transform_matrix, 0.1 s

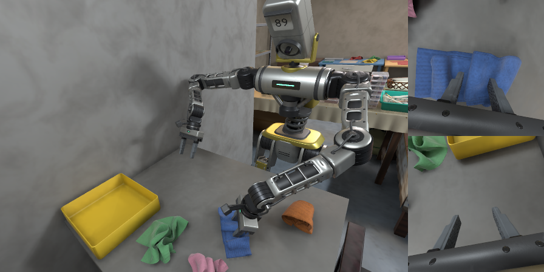R 436 -311 136, 50 4 -86, 7 -100 0, 60. L 550 50 26, 4 -41 -91, -75 -62 24, 45. Base. Camera 943 330 637, -63 -63 -45, -68 73 -8
right matrix: 0.863 0.071 0.501 0.436 0.061 -0.997 0.036 -0.311 0.502 0.000 -0.865 0.136; gripper: 0.060
left matrix: 0.661 -0.750 0.039 0.550 -0.674 -0.615 -0.408 0.050 0.329 0.243 -0.912 0.026; gripper: 0.045
base: 0.000 0.000 0.000

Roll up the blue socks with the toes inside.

right matrix: 0.863 0.071 0.501 0.436 0.062 -0.997 0.036 -0.311 0.502 0.000 -0.865 0.135
left matrix: 0.652 -0.757 0.033 0.551 -0.683 -0.606 -0.408 0.048 0.330 0.244 -0.912 0.025
